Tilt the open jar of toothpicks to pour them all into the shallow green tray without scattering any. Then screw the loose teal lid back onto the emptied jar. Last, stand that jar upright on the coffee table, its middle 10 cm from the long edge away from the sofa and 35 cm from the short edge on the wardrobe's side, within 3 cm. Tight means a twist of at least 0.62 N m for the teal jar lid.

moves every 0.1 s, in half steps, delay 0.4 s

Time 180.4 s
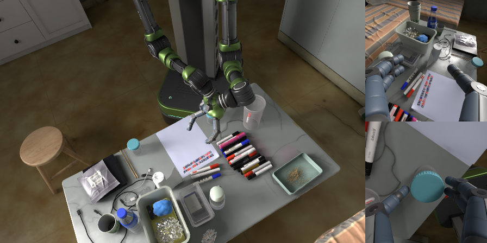C555 R506774447497600503411496545071t500456645i512545647m488544647e442724523 L490725386444553437426500567082t500550646i512451647m488451646e530726491

R498462502498500498500
R494442510492500494500
R484432522486500488500
R474432534476500482500
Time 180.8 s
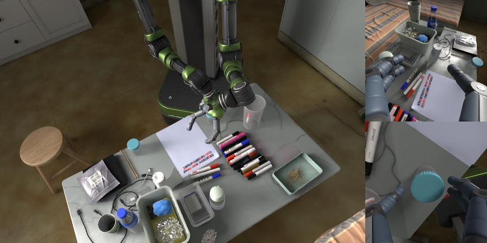C555 R505773446497600503411496545080t500451645i512548646m488548646e442724523 L490725386444553437426500567082t500550646i512451647m488451646e530726491

R466436544468500476500
R462442550464500472500
R460444552464500472500
R464450546468500474500
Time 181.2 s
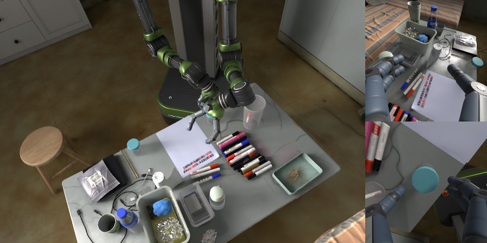C555 R504764448502600498411502545080t500451645i512548646m488548646e440725526 L490725386443553437426500567082t500550646i512451647m488451646e530726491

R468458538472500478500
R476468528478500484500
R484478522484500488500
R490488514
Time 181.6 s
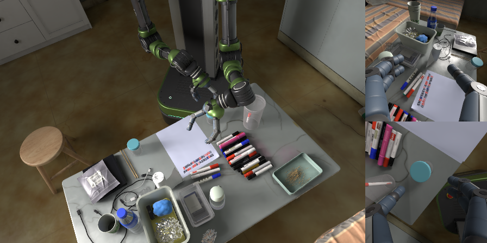C555 R498754456517596478413525542080t500451645i512548646m488548646e428729542 L490725386443553437426500567082t500550646i512451647m488451646e530726491

R496494508
hold
hold
hold
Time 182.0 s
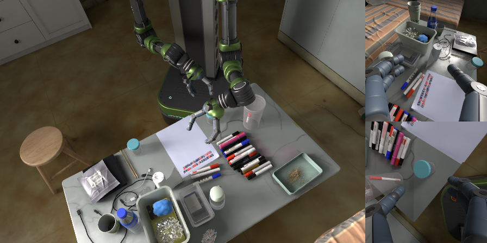C555 R495749460526591467416538538080t500451645i512548646m488548646e420729554 L490725386444553437426500567082t500550646i512451647m488451646e530726491

hold
hold
R500502502
hold
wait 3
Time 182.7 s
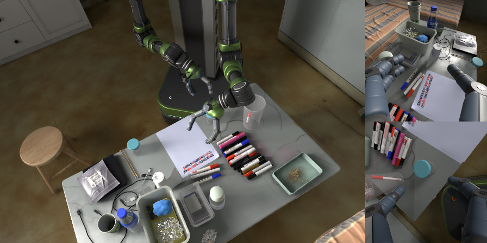C555 R494748460527590466416539538080t500451645i512548646m488548646e419729555 L490725386444553437426500567082t500550646i512451647m488451646e530726491

hold
hold
hold
hold
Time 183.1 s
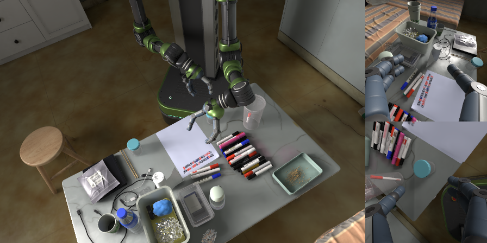C555 R494749460527590466416539538080t500451645i512548646m488548646e419729556 L490725386444553437426500567082t500550646i512451647m488451646e530726491

hold
hold
hold
hold
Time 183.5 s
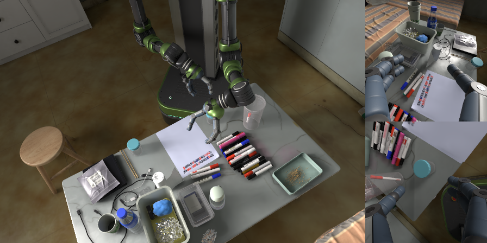C555 R494749460527590466416539538080t500451645i512548646m488548646e419729556 L490725386444553437426500567082t500550646i512451647m488451646e530726491

done
